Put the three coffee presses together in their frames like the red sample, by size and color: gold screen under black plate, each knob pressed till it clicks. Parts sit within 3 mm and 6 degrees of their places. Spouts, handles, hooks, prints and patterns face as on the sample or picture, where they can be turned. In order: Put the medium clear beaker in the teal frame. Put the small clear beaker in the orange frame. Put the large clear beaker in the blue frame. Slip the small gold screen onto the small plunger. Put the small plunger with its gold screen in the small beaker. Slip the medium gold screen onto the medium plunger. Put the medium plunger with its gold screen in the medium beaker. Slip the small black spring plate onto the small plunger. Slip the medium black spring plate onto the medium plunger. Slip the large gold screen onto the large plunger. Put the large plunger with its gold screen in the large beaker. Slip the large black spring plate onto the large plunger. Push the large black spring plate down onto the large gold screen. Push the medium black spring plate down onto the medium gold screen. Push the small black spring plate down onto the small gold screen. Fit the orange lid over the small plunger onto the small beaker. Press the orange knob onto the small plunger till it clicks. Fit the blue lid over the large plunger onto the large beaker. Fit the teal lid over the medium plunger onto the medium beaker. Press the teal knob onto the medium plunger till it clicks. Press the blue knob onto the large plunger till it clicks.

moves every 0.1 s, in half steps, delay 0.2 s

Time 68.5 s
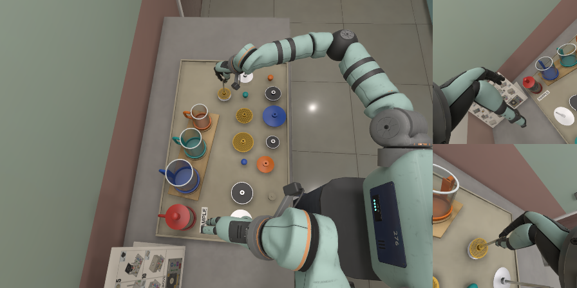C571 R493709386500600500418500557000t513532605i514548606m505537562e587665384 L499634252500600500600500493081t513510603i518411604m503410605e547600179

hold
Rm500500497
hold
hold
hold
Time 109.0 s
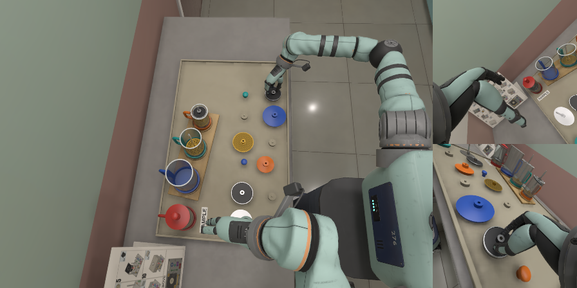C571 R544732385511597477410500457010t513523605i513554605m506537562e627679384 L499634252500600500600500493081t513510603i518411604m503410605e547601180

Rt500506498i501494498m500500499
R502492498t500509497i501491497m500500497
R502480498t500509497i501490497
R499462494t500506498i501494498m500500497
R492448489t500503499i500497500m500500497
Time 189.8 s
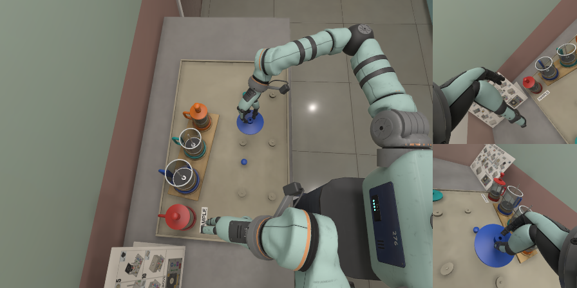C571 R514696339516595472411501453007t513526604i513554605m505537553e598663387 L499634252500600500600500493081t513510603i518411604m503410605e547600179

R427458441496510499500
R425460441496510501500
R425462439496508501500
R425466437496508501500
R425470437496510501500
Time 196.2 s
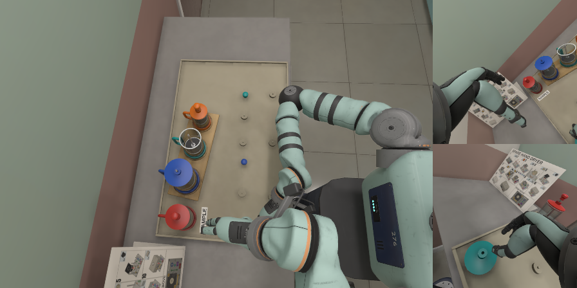C571 R531717253517591463409500458019t513517604i513561606m505537562e552690353 L499634252500600500600500493081t513510603i518411604m503410605e547600180

R511532494
R504514499
hold
hold
hold
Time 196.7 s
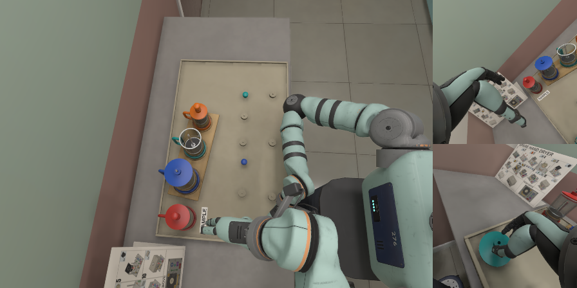C571 R535728251518591462410500456019t513517604i513561606m505537562e557701351 L499634252500600500600500493081t513510603i518411604m503410605e547600180

R502506500t500501500i500499500
R502514502502502500500
R502516502
R502514500500500500500t500502500i500497500
R502510500t500505500i500494500
hold
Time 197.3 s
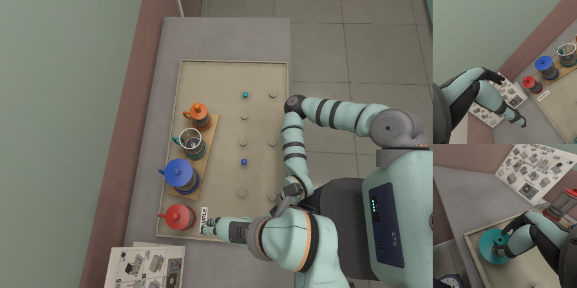C571 R535730251518591462410500457018t513518604i513560606m505537562e559702351 L499634252500600500600500493081t513510603i518411604m503410605e547600180

Rt500504500i500494500
Rt500504500
Rt500502500i500495499
R502500500t500507498i501489497m500500499
R502492500t500511497i501485496m500500497
R502480500t500512497i501486496
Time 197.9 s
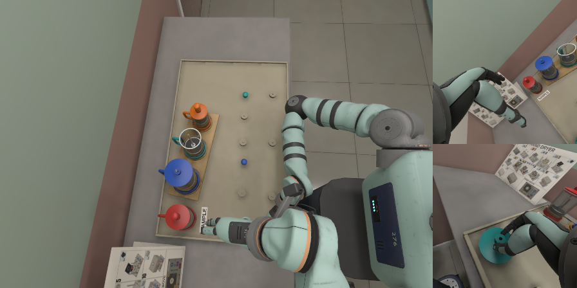C571 R535732251518591462410500457012t513523605i513557606m505537562e559703351 L499634251500600500600500493081t513510603i518411604m503410605e547600180

R498462502t501510497i501490497m500500497
R491446510t501506498i501494498m500500497
R478434524502500502500t501505499i501496499
R464426538504500501500t500505499m500500497
R454426550504500501500t500506499i501494499
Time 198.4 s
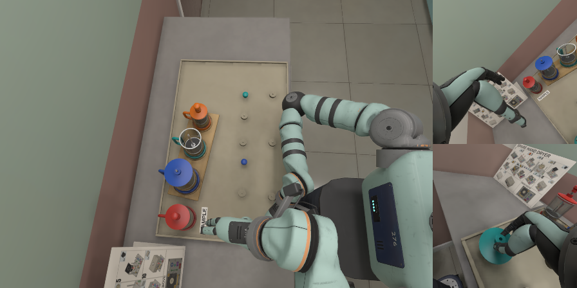C571 R534723253518591463410500457009t513524604i513553605m506537558e556698352 L499634251500600500600500493081t513510603i518411604m503410605e547600180

R447432557504500501500t500508498i501493498m500500498
R441438560505500503500t500509498i501491498m500500498
R439442563t500510498i501490497
R438448565504500501500t500511497i501489496m500501498
R438452565505500503500t501512497
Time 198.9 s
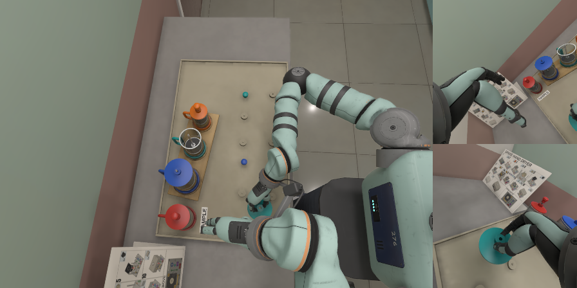C571 R519704269516593466410500457008t513524604i513553605m506537555e554678362 L499634252500600500600500493081t513510603i518411604m503410605e547600180

R436454565505500503500i502489496
R436456567505500503500
R436458567505500503500
R434462568507500503500e498486500
R432466570507502503500e493492495
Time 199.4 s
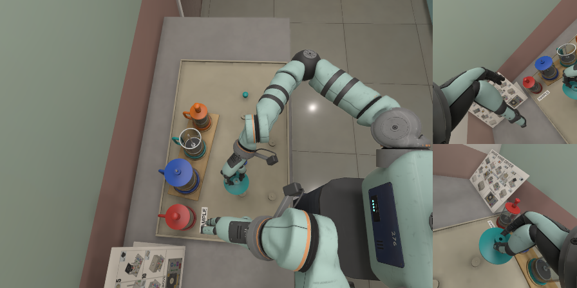C571 R500692288515594470410500457009t513524604i513553605m506538553e558667369 L499634252500600500600500493081t513510603i518411604m503410605e547600180

R432468568505502503500
R432472568505500503500
R432474570505500503500
R432480570507500503500
R432488570
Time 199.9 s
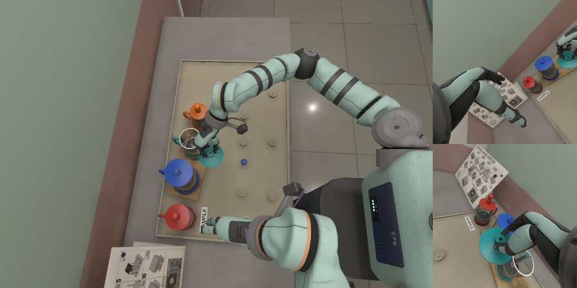C571 R481684308513596473410500457009t513524604i513553605m506538553e556663368 L499634252500600500600500493081t513510603i518411604m503410605e547600180

R439500563504502501500
R450512551505502503500
R469518532
R488520512
R498514502
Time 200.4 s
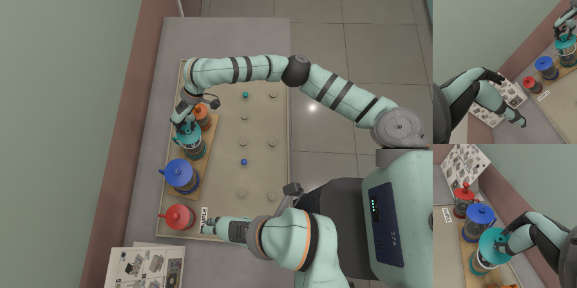C571 R464684326511596476410500457009t513524604i513553605m506538553e549661361 L499634252500600500600500493081t513510603i518411604m503410605e547600180

Rt500508497i501493498
Rt499505498i500496499
Rm500500501
Rt500505499m500500502
Ri501495499
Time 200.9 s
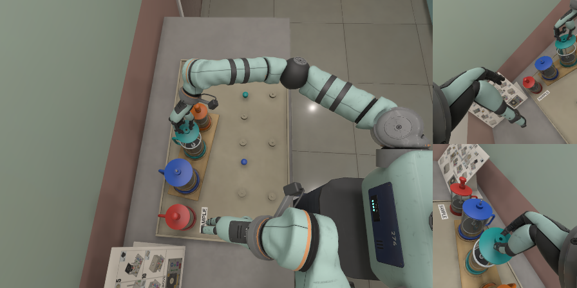C571 R463686327511597477410500457009t513524604i513553605m506538553e548663360 L499634252500600500600500493081t513510603i518411604m503410605e547600179

R503496495
hold
hold
hold
R502500498491500495500
R502504498485500492500
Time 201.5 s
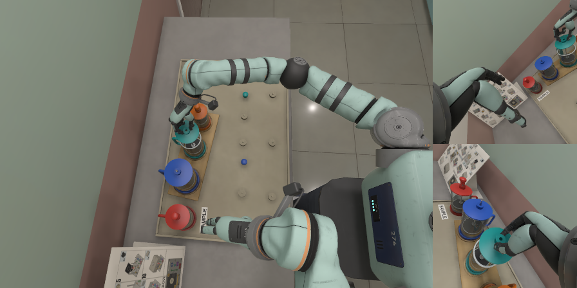C571 R463686327511597477410500457009t512524604i513554605m506538555e548663360 L499634252500600500600500493081t513510603i518411604m503410605e547600180

R502506498487500496500
R502508498494500499500
R504510497
R504512497
R504512497500500500500
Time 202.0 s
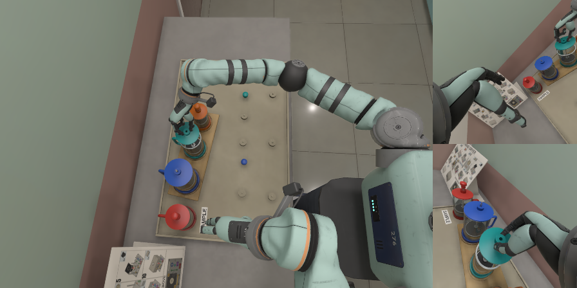C571 R463688326514594468410499457009t512524604i513554605m506538555e548665359 L499634252500600500600500493081t513510603i518411604m503410605e547600180

R504516497
R504522499
R504526499
R504522497
R504518497
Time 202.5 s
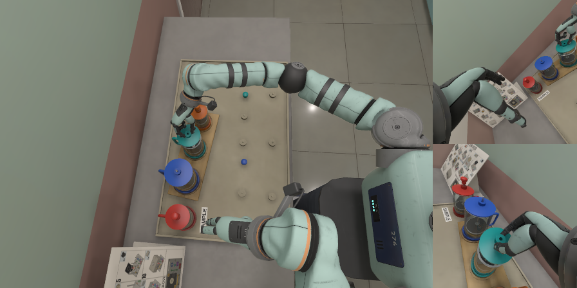C571 R463694327515594468410499457009t512524604i513554605m506538555e548668359 L499634252500600500600500493081t513510603i518411604m503410605e547600180

R504514497
R504510497
R502506498
hold
Rt501506498i501494498
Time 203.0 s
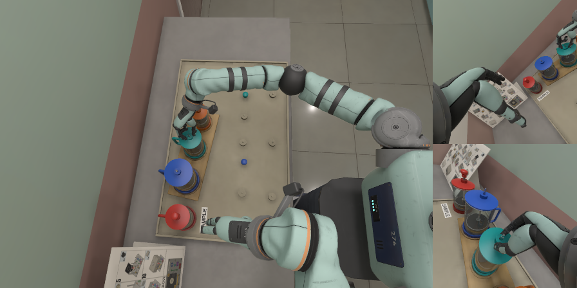C571 R463700326514594468410499457009t512524604i513554605m506538555e549671359 L499634252500600500600500493081t513510603i518411604m503410605e547600180

Rt501507498i501492498
Rt501506499i501494499m500500499
R504496499t500502500i500498500m500500499
R504494499t500499500i500501500m500500501
Ri500502500m500500501
R504492497t500498500i500502500
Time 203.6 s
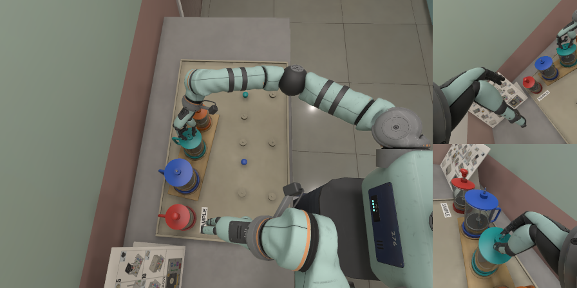C571 R463700327514594468410499457010t513523604i513554606m506538554e549671359 L499634252500600500600500493081t513510603i518411604m503410605e547600180

R504482497t500498500i500503500
R504470497t500496500i500504500
R506456501t500497500i500504500m500499503
R511448508502498502500t500499500i500502500m500499504
R529458526504498501500t500499500i500502500m500499505
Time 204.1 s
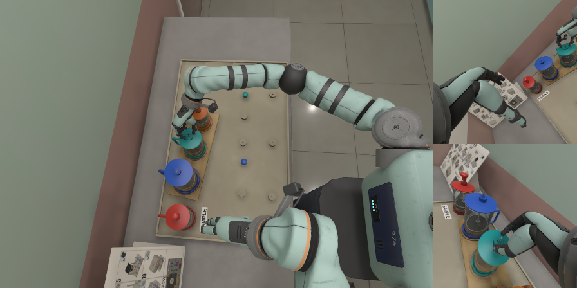C571 R463696327514594468410499457015t513520604i513558606m506538555e549669359 L499634252500600500600500493081t513510603i518411604m503410605e547600180

R546474547507496503500t500499500m500500504
R561492563509494505500m500500503
R569506572511494504500t500498500
R571518573511494504500
R571526573511494504500m500500501
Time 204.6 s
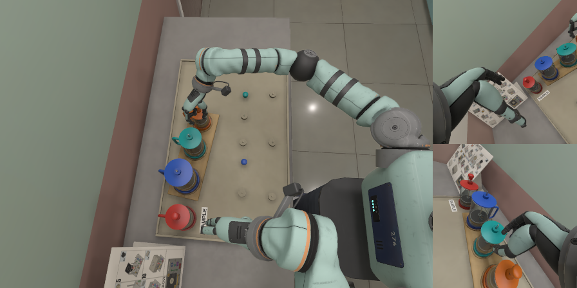C571 R474689339512596475411499454017t513519604i513561606m506537561e557666368 L499634252500600500600500493081t513510603i518411604m503410605e547600179

R568532570511492504500
R566536568511492506500i500501499
R566540568511494506500
R566544566513494506500t500499500i500501500
R563548565513492506500
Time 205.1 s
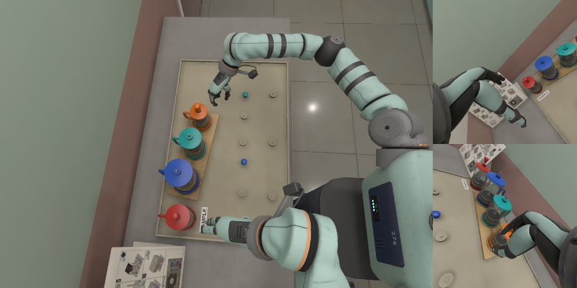C571 R493698360507599486414499449019t513517604i513561605m506537562e578667381 L499634252500600500600500493081t513510603i518411604m503410605e547600179

R561552563511492504500i499501500
R558558559509494505500e555500511
R553564554509494505500
R544566543509496505500
R533564531507498503500
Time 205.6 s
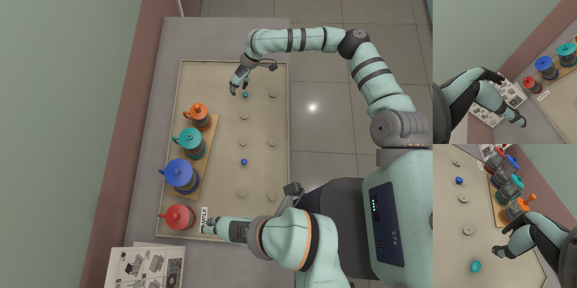C571 R509714378502600496418500443020t513517604i512562605m506537562e597667387 L499634252500600500600500493081t513510603i518411604m503410605e547600179

R519548517
R507530505
R504512499
hold
hold
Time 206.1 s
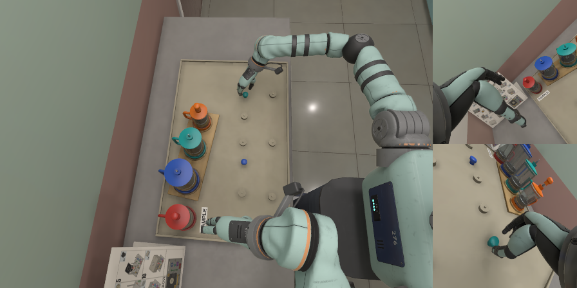C571 R515728385500600500419500442020t513517604i512562605m506537562e603673387 L499634252500600500600500493081t513510603i518411604m503410605e547601179

R501504496t500501500i500499500
R499514496500498502500t501504500i501497500
R500516498t500501500i500499500
R502514500t500504500i500497500
R504508497t500501500i500499500
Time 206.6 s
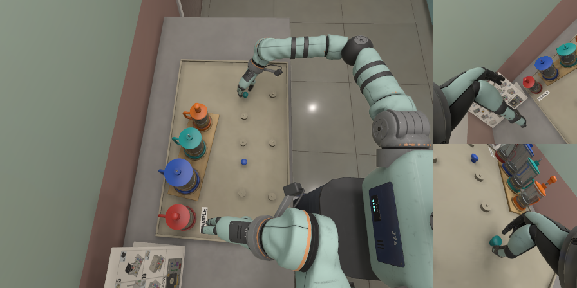C571 R515731384500600500419500441018t513518604i513561605m506537562e603675386 L499634252500600500600500493081t513510603i518411604m503410605e547600179

R504502497t500504500i500496500
R502498498
Rt500504500i500496500
Rt500503500i500496500
R502494498t499500500i500499500
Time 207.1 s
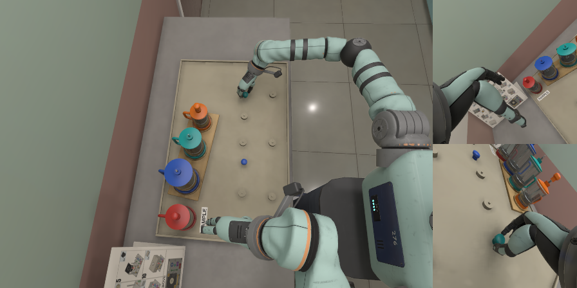C571 R515733384500600500419500441012t513522604i513557605m506537562e603677386 L499634252500600500600500493081t513510603i518411604m503410605e547600179

R502486498t500506499i501494499m500500499
R502474498t501512497i502489497m500500497
R501462496t502515495i502486495
R496450490m500500497
R484434476t501512496i501488496m500500497
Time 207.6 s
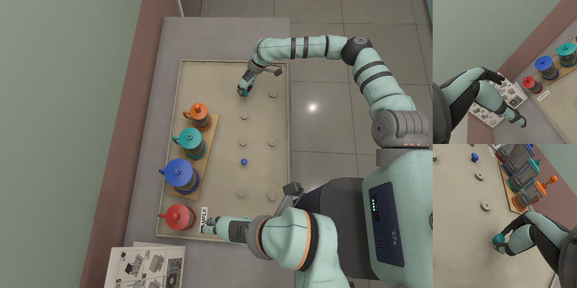C571 R515730384500600500419500441008t513525604i513555605m506537561e603675386 L499634252500600500600500493081t513510603i518411604m503410605e547600179

R471424462t501507499i501493499
R462424452t500506499i501495499m500500497
R452428445
R447434438m500500497
R447442434
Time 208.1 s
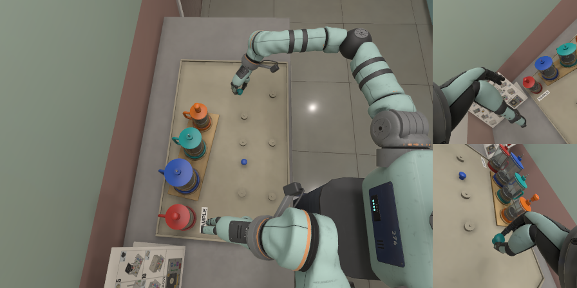C571 R507712376500600500419500441009t513525604i513555605m506537557e598667387 L499634252500600500600500493081t513510603i518411604m503410605e547600179

R446446432
R444448430
R442452429
R442456429
R441458427t501507498i501493498m500501499
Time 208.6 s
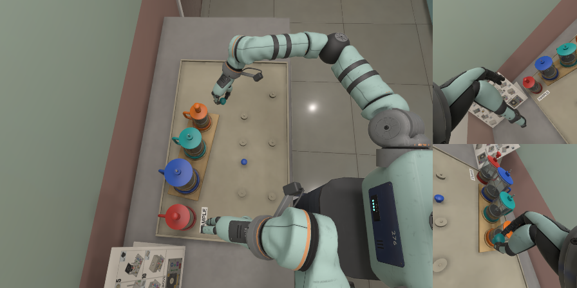C571 R491697357500600500419500441009t513525604i513555605m506537554e581666383 L499634252500600500600500493081t513510603i518411604m503410605e547600179

R441462427t501509498i501491498
R439466427t501510497i501490497
R439472427t502512497i502488497
R444480432t502513496i502487496
R454490441t502515495i503485495
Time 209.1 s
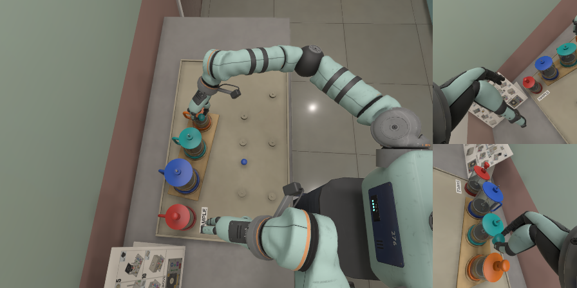C571 R473687338500600500419500441009t513525604i513555605m506538553e560665371 L499634252500600500600500493081t513510603i518411604m503410605e547600179

R469500459
R486506478t501515495
R497506492t501513496i501487496m500500499
Rt500508498i500492498
Rt500506499i500494499
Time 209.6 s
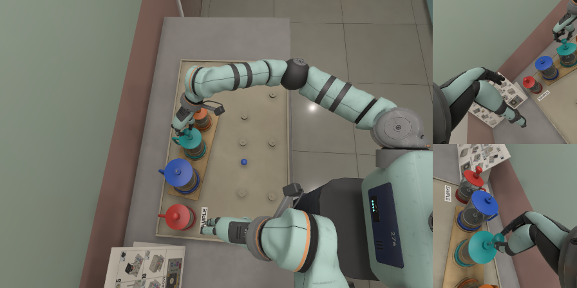C571 R463687326500600500419500441008t513526604i514554605m506538553e549664360 L499634252500600500600500493081t513510603i518411604m503410605e547600180

hold
Ri501493498m500500501
R502502498
R504508499
R504510499
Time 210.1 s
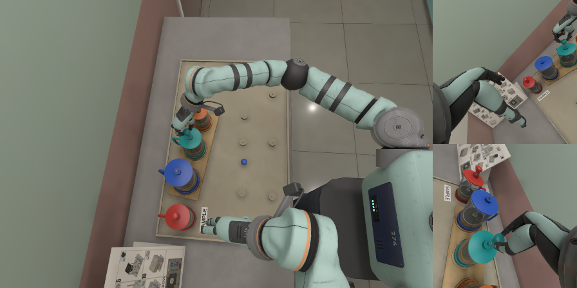C571 R463688326500600500419500441009t513525604i513555605m506538553e548664360 L499634252500600500600500493081t513510603i518411604m503410605e547600180

R502508500
R502508500
R504506497
R504502497
hold
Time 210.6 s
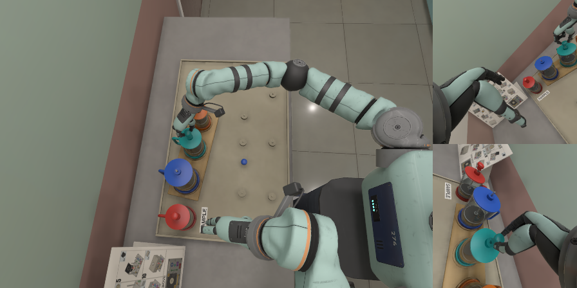C571 R463691327500600500419500441009t513525605i513555605m506538553e549666360 L499634252500600500600500493081t513510603i518411604m503410605e547600180

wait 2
R502500498t501509497i501492498
R502502498t501515495i502486496
R502504498t502520492i503481493
R502510498t502524491i504477491
R502516500t503527488i505473488
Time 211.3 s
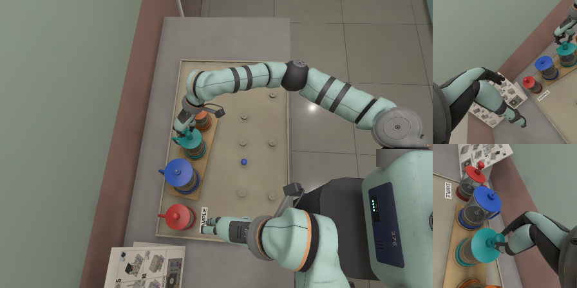C571 R463692327500600500419500441008t513525604i513555605m506538553e549666360 L499634252500600500600500493081t513510603i518411604m503410605e547600180

R500522500t504530486i506470485
R498526500t505533483i504466481
R498530500t505536480i506464479m500500499
Rt506536480
hold
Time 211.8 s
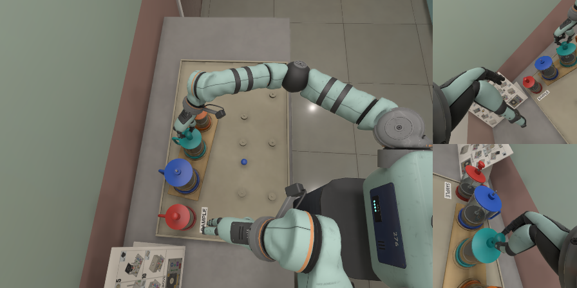C571 R463693326499600500419499441007t512527604i513554605m506538553e549667360 L500634251500600500600500493081t513510603i518411604m503410605e547600180

hold
R498512502
R500498502t505528487i505472486
R502498502t501510497i501490497
R504500499t500499500i500501500
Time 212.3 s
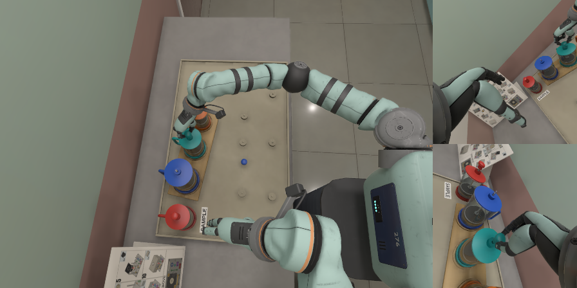C571 R463692326499600500419499441007t511527603i513554605m506538552e549667359 L500634251500600500600500493081t513510603i518411604m503410605e547601180

Ri500502500
Rt500499500i500502500
Rt500499500i500502500
Rt500494500i500505500m500500502
Rt501492500i500506500m500499505
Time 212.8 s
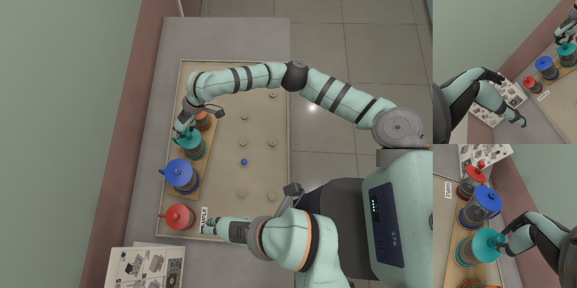C571 R463692327500600500419500441011t511524604i513557605m506538552e549667360 L499634252500600500600500493081t513510603i518411604m503410605e547600180

Rm500498506
Rt501497500i500501500m499499506
Ri500499500m499500505
hold
R502494498m500501503
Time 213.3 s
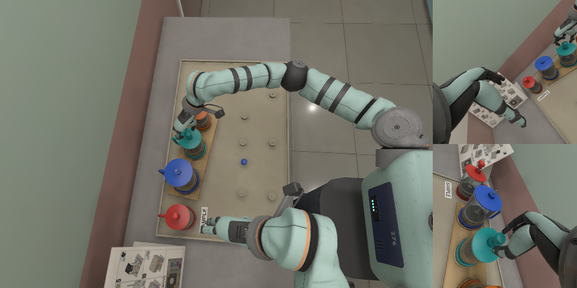C571 R463693327500600500419500441020t512517604i513563605m506536558e549667360 L499634252500600500600500493081t513510603i518411604m503410605e547600180

R502484498
R504476497m500500501
R515476493
R531480489t501502500i500499500
R554496485t501512498i501489498m500500498
